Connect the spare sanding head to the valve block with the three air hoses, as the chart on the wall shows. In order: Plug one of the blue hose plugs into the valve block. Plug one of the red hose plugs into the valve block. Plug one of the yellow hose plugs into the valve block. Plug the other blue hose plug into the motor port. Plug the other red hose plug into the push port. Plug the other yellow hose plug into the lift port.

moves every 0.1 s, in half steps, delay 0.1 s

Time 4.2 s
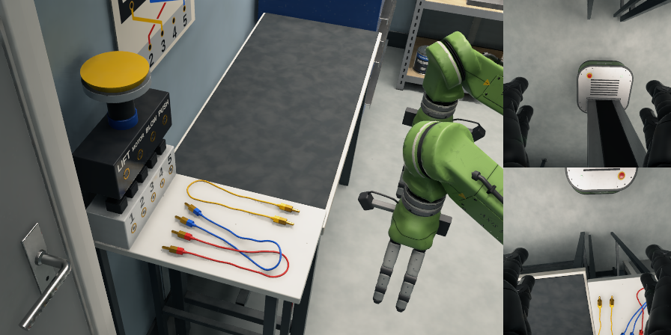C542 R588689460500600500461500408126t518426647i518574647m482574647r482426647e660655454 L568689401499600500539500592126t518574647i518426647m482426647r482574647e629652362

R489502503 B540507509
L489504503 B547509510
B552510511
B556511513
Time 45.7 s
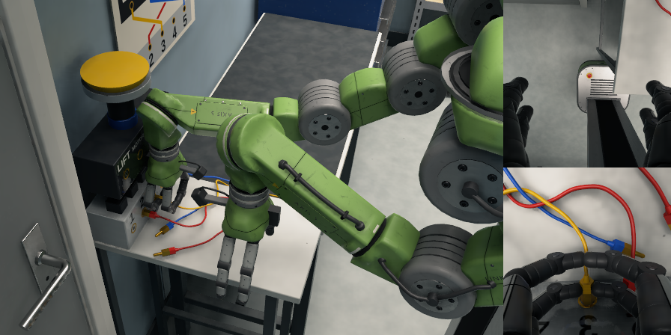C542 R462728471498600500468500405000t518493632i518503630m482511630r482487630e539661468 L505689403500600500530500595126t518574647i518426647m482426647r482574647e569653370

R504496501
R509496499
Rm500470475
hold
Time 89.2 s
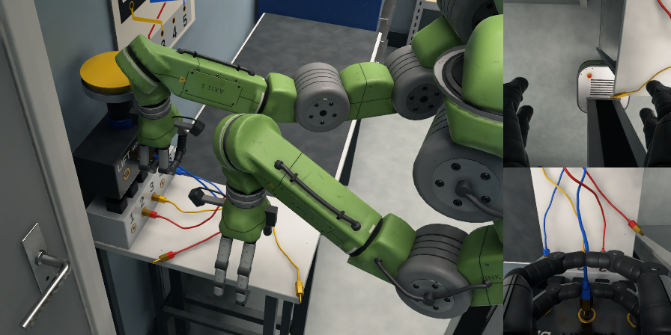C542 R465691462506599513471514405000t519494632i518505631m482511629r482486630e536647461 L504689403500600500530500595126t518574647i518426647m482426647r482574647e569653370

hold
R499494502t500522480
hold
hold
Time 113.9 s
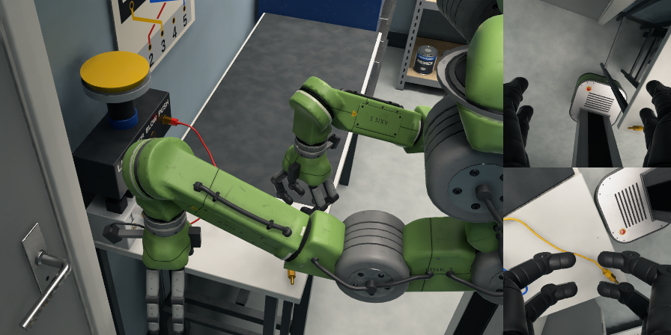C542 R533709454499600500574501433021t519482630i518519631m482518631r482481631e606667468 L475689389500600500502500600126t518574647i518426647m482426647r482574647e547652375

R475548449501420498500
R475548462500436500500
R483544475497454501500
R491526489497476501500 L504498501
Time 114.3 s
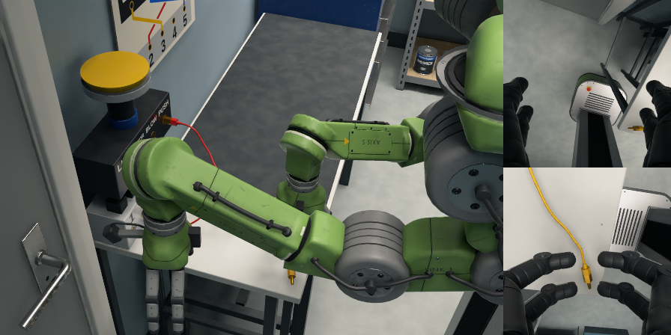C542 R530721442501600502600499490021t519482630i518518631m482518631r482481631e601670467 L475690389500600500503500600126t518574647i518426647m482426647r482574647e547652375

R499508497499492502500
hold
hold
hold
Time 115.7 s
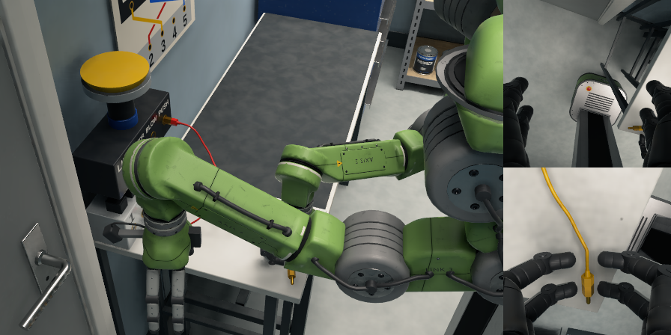C542 R528733438500600501600500501021t519482630i518518631m482518631r482481631e599674467 L475689389500600500503500600126t518574647i518426647m482426647r482574647e547652375

R502526501
R502514501
hold
hold
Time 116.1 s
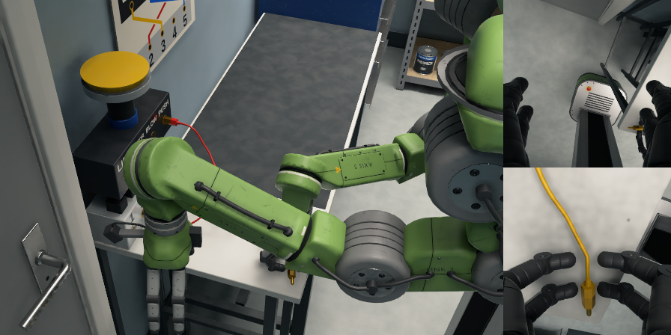C542 R528737438500600501600500501020t519482630i518518630m482518630r482482630e599675467 L476689389500600500503500600126t518574647i518426647m482426647r482574647e547652375

Rt500501501i500498501m500498501r500502501
Rt500504501i500496501m500496501r500504501
hold
Rt500504500i500495500m500495500r500505500
Rt500503500i500495500m500495500r500505500
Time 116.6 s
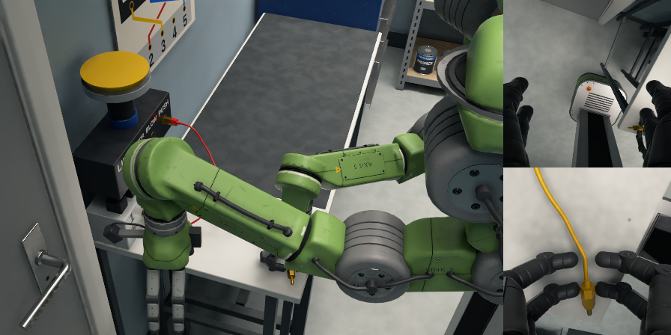C542 R528737438499600501600501501014t519485631i518515630m482515630r482485630e599675467 L475689389500600500503500600126t518574647i518426647m482426647r482574647e547652375

Rt500503500i500495500m500501500r500499500
Rt500503500i500495500r500499500
Rt500503500i500495500m500501500
Rt500503501i500496501
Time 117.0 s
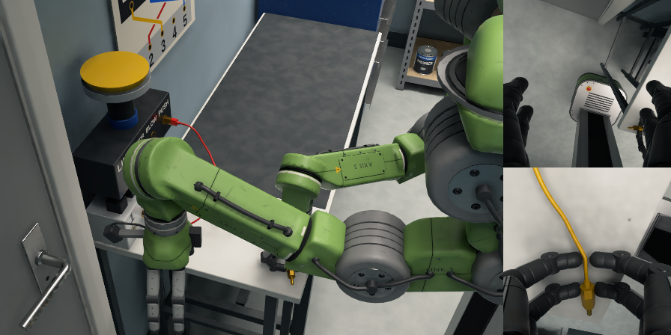C542 R528737438499600501600501501005t519489630i518510630m482515630r482485630e599675467 L475689389500600500503500600126t518574647i518426647m482426647r482574647e547652375

Rt500503501i500496501m500501501
Rt500503501i500496501
Rt500504500i500495500
Rt500503497i500493496m500494497r500506497
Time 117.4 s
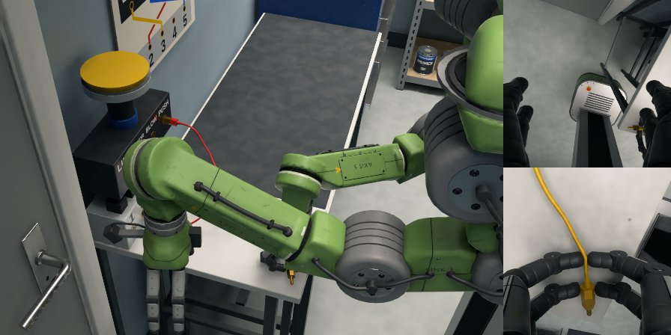C542 R528737438499600501600501501001t519491631i518508631m482515630r482485630e599675467 L475689389500600500503500600126t518574647i518426647m482426647r482574647e547652375

Rt500511492i500481487m500481489r500519489
Rt500519485i500472476m500472479r500528479
Rt500520485i500471475m500472478r500528479
R504504501m500472479r500526481
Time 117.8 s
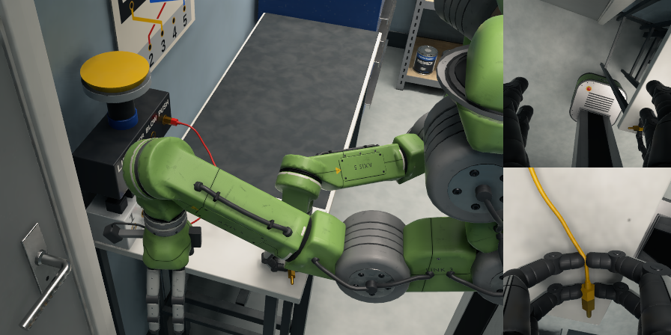C542 R528737438500600501600500501000t519492629i518505629m482513629r482489628e599675467 L475689389500600500503500600126t518574647i518426647m482426647r482574647e547652375

Rt499517488i500474479
Rm500472481r500525483
hold
hold
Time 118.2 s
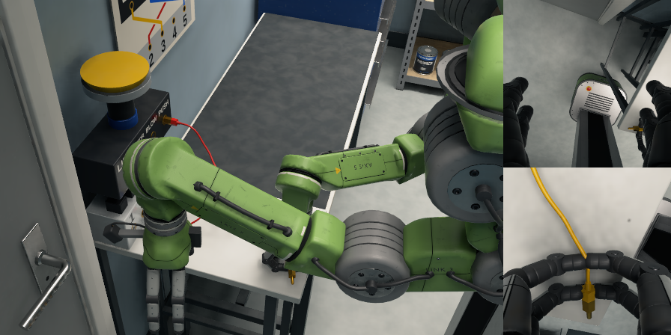C542 R528738438500600501600500501000t518494628i518504628m482512628r482490626e599675467 L475689389500600500503500600126t518574647i518426647m482426647r482574647e547652375

R499474502500502500500
R494446504500510500500
R472430508500534500500t501517487i500473478m500472479
R453428514500560500500
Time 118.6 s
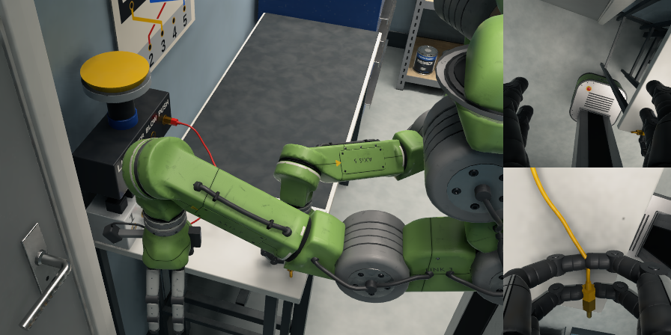C542 R527732438500600501600500498000t518494628i518504628m482512629r482490626e599674467 L475689389500600500503500600126t518574647i518426647m482426647r482574647e547652375

R437430517500578500500
R432436515500584500500r500526483
R430440513500584500500
R429440512500582500500
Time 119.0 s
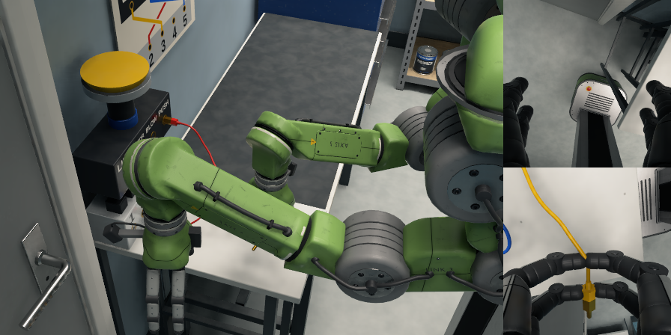C542 R513717442500600500582500442000t519494628i518504628m482513629r482490626e588671463 L475689389500600500503500600126t518574647i518426647m482426647r482574647e547652375

R429442510500576500500t500518487m500471478
R430444508499570502500
R430444508499566502500i500473477r500526482e431462492 Le498502499
R432446507499562502500
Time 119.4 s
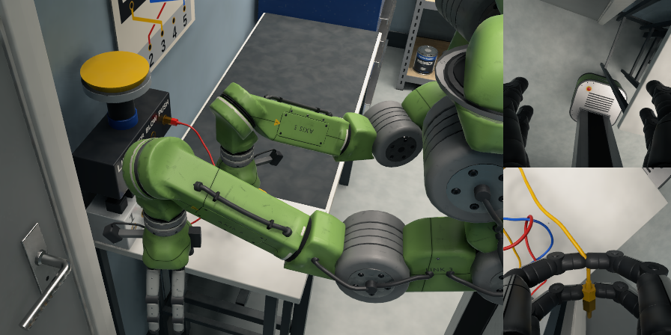C542 R498705444500600500539500408000t519494628i518504628m482513629r482490627e572667460 L475689389500600500503500600126t518574647i518426647m482426647r482574647e547652375

R431448504501558504500
R433452505501554504500
R433454505501550504500
R432460507501546504500
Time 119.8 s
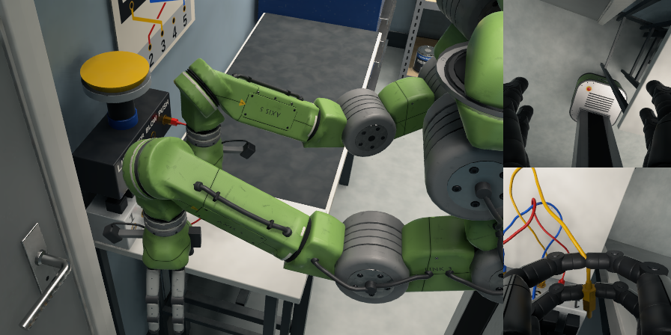C542 R483694445498600500498500400000t519494628i518504628m482513629r482490627e557659458 L475689389500600500502500600126t518574647i518426647m482426647r482574647e547652375

R438474509501536504500
R444488511499526502500
R453498514499516502500 L504498501
R462502513499510502500
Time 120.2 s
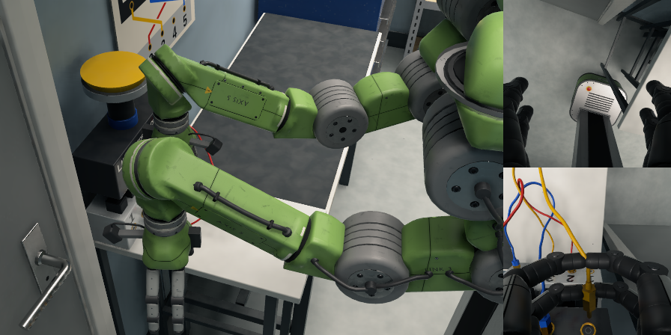C542 R469690446498600501473501404000t519494628i518504628m482513629r482490627e544654457 L475689389500600500503500600126t518574647i518426647m482426647r482574647e547652375

R480504508
hold
R504498501
hold
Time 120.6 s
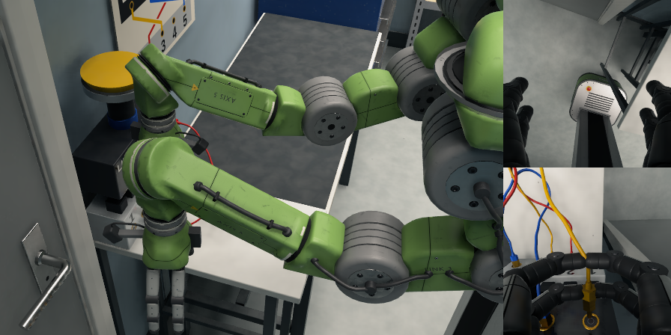C542 R465691448497600501470500405000t519494628i518504628m482513629r482490627e539652457 L475689389500600500503500600126t518574647i518426647m482426647r482574647e547652375

R502498501499500502500
R502500501
hold
hold
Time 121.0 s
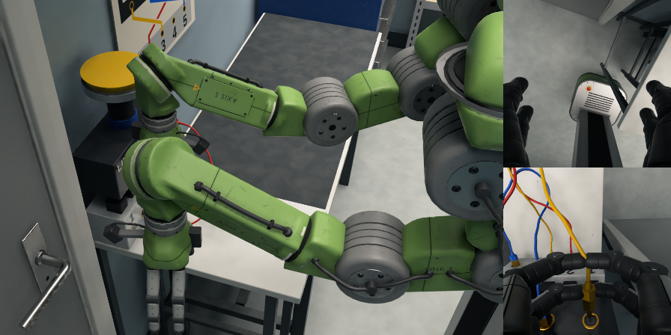C542 R465691448496600501470500405000t519494628i518504628m482513629r482490627e539653457 L475689389500600500503500600126t518574647i518426647m482426647r482574647e547652375

hold
R504498501
R506498502
hold
hold
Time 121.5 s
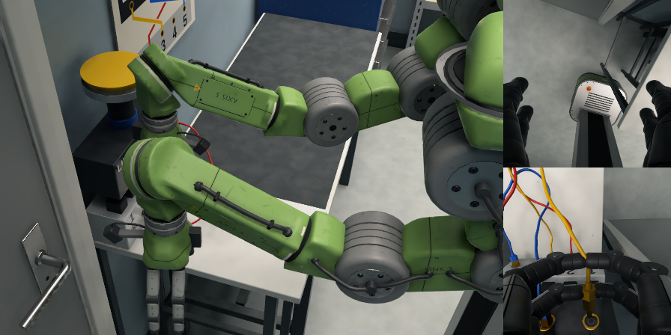C542 R465691448496600501470500405000t519494628i518504628m482513629r482490627e540653457 L475689389500600500503500600126t518574647i518426647m482426647r482574647e547652375

hold
R491502503
R482506504
R481506506
R484504505500500500500
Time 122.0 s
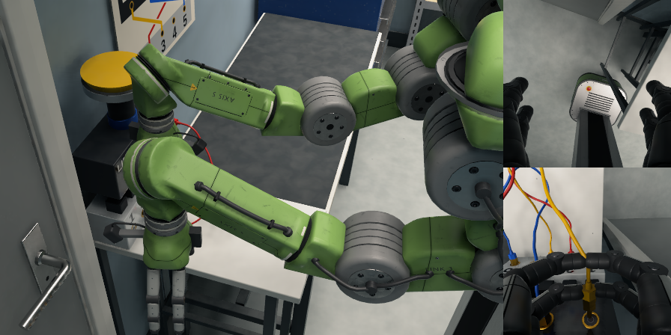C542 R463692448497600501470500405000t519494628i518504628m482513629r482490627e538652458 L475689389500600500503500600126t518574647i518426647m482426647r482574647e547652375

R485500506
R487496506
R494496504
hold
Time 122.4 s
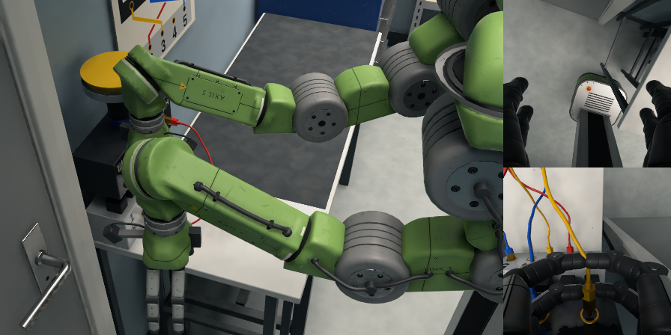C542 R459692449497600501470500405000t519494628i518504628m482513629r482490627e535651458 L475689389500600500503500600126t518574647i518426647m482426647r482574647e547652375

hold
hold
R490498505
R480496508
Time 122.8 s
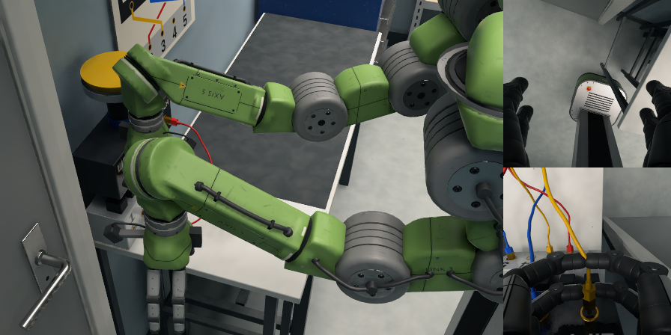C542 R459692449497600501470500405000t519494628i518504628m482513629r482490627e535651458 L476689389500600500503500600126t518574647i518426647m482426647r482574647e547652375

R473496512
R472496514
R477494511
hold
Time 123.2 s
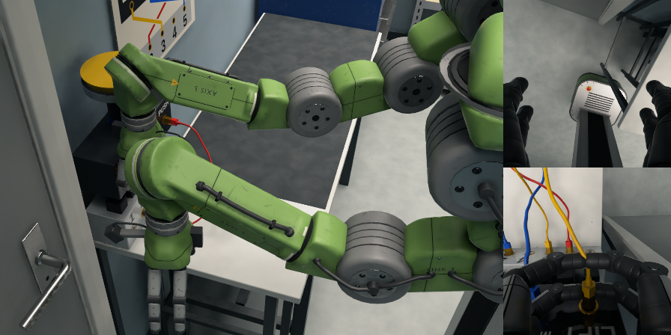C542 R455692450497600501470500405000t519494628i518504628m482512629r482490627e531648458 L476689389499600500503500600126t518574647i518426647m482426647r482574647e547652375

hold
hold
R494496506
R501496504
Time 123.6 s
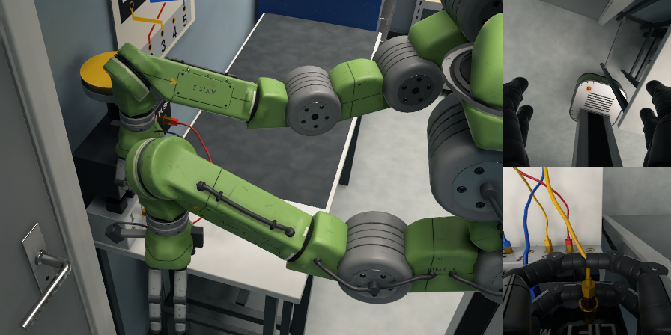C542 R455692450497600501470500405000t519494628i518504628m482512629r482490627e531648458 L476689389499600500503500600126t518574647i518426647m482426647r482574647e547652375

R506498502
R509498499
R509498499
hold
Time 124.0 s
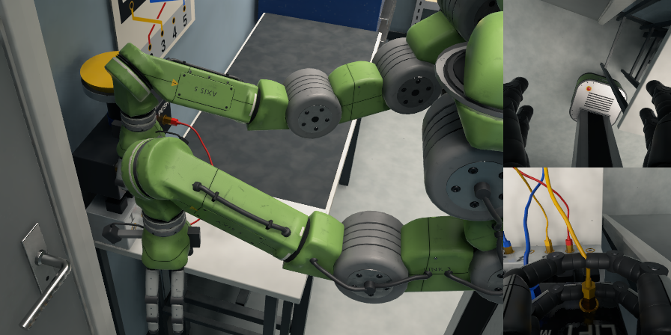C542 R455692450496600501470500405000t519494628i518504628m482512629r482490627e532649458 L475690389500600500503500600126t518574647i518426647m482426647r482574647e547652375

hold
hold
hold
R504498501
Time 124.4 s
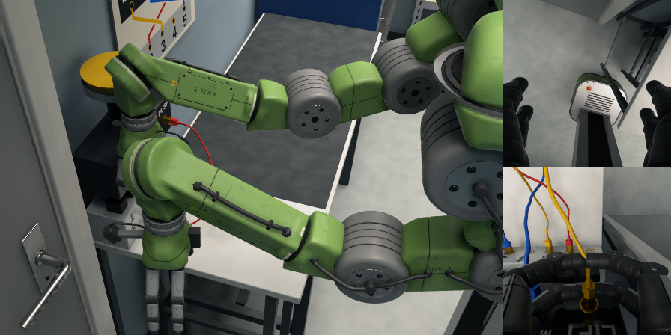C542 R455692450497600501470500405000t519494628i518504628m482512629r482490627e532649458 L475689389500600500502500600126t518574647i518426647m482426647r482574647e547652375

hold
hold
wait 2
Rt500512491i500480484m500477483r500520487
Rt500496499i500500497m500495495r500502498
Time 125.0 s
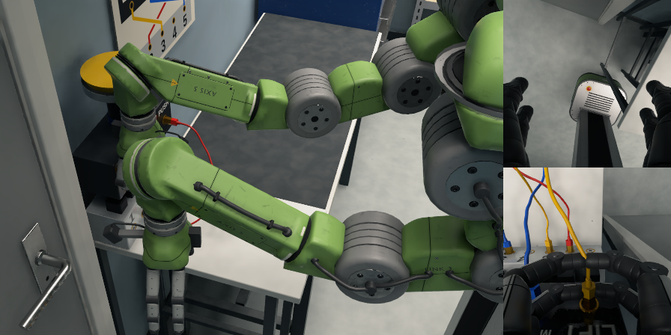C542 R455692450497600501470500405000t519494628i518504628m482512629r482490627e532649458 L475689389500600500503500600126t518574647i518426647m482426647r482574647e547652375

Rt500482503i500520502m500512500r500486503
Rt500478503i500525503m500516501r500482503
Rt500480503i500528503m500517501r500480503
Rt500491501i500514501m500510502r500490502
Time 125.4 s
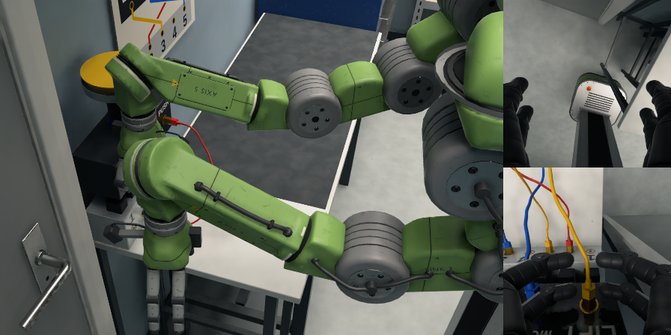C542 R456692450497600501470500405029t519476631i518521630m482523630r482478630e532649458 L475689389500600500503500600126t518574647i518426647m482426647r482574647e547652375

Rt500498500i500504500m500503501
Ri500498500
Rr500497501
Rt500501500m500499500r500496501
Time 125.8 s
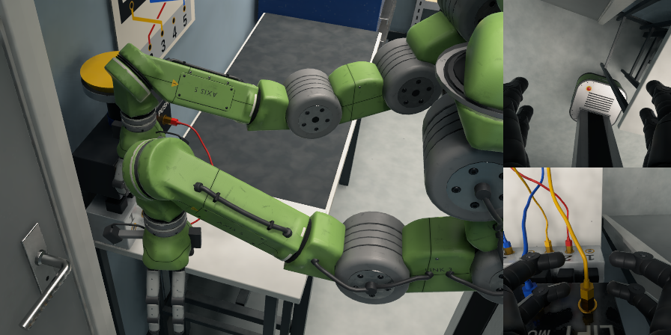C542 R456692450497600501470500405042t519471631i518529631m482529631r482473630e532649458 L475689389500600500502500600126t518574647i518426647m482426647r482574647e547652375

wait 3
Rr500495501
hold
R505498504
R515482501r500495501
R528464497
R552458494r500496501
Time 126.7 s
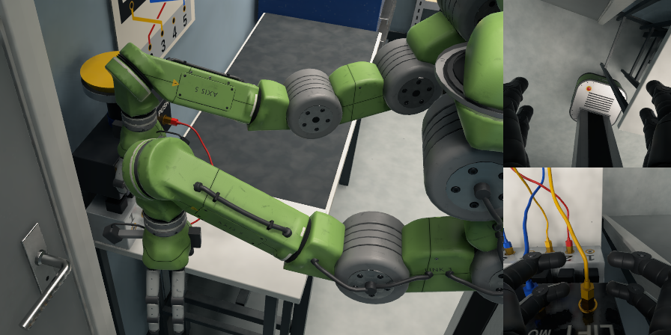C542 R457691449497600501470500405040t519472631i518528631m482528631r482472631e533649458 L475689389500600500503500600126t518574647i518426647m482426647r482574647e547652375

R575462491r500501500
R592474491r500503499
R600482491
R599488493
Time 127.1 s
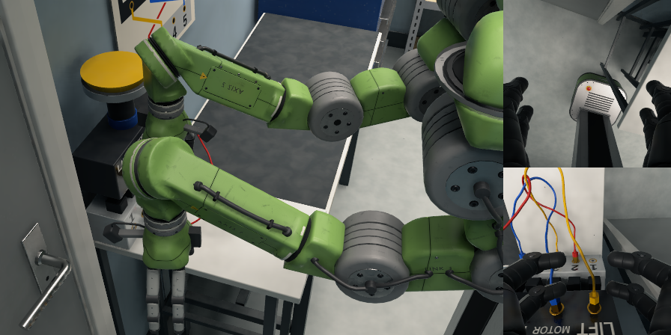C542 R470684448495600501470499405040t519472631i518528631m482528631r482470631e544651458 L475689389500600500503500600126t518574647i518426647m482426647r482574647e547652375

R592488495
R573492495
R552494496
R528498499
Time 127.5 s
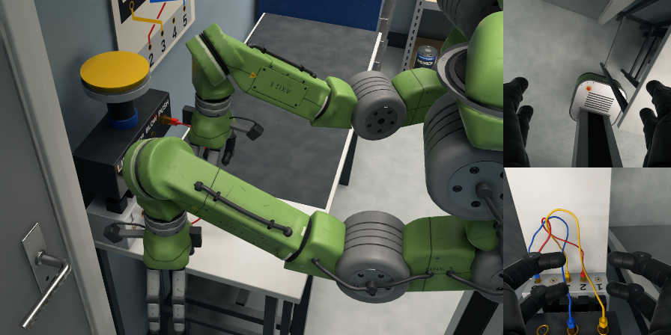C542 R487681447495600501470499405040t519472631i518528631m482528631r482471630e561650459 L476689389500600500502500600126t518574647i518426647m482426647r482574647e547652375

hold
hold
hold
hold
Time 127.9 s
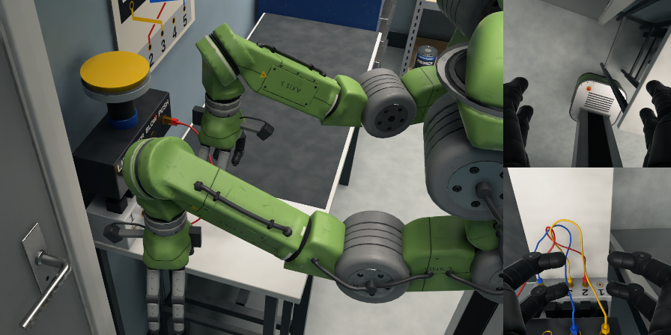C542 R492681447496600501470500405040t519472631i518528631m482528631r482471630e564649459 L475689389500600500503500600126t518574647i518426647m482426647r482574647e547652375

hold
hold
hold
hold
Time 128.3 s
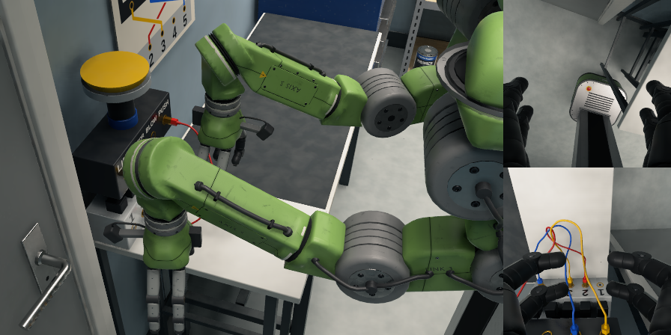C542 R492681447497600501470500405040t519472631i518528631m482528631r482471630e564649459 L476689389500600500503500600126t518574647i518426647m482426647r482574647e547652375

hold
hold
hold
hold
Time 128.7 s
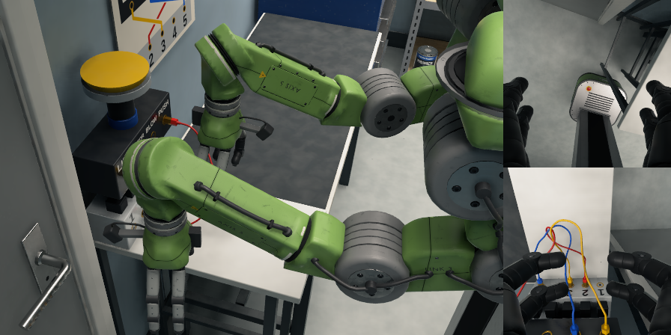C542 R492681447497600501470500405040t519472631i518528631m482528631r482471630e564649459 L475689389500600500503500600126t518574647i518426647m482426647r482574647e547652375

hold
hold
hold
hold
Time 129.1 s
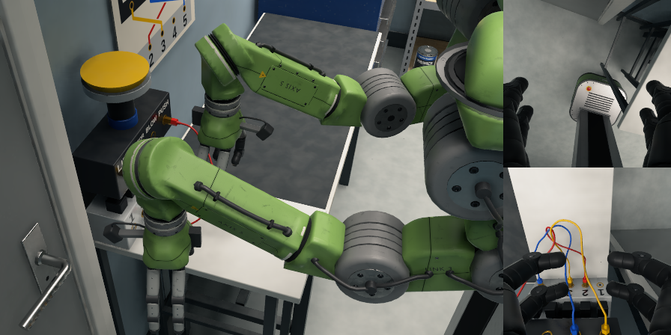C542 R492681447497600501470500405040t519472631i518528631m482528631r482471630e564649459 L475689389500600500503500600126t518574647i518426647m482426647r482574647e547652375

done
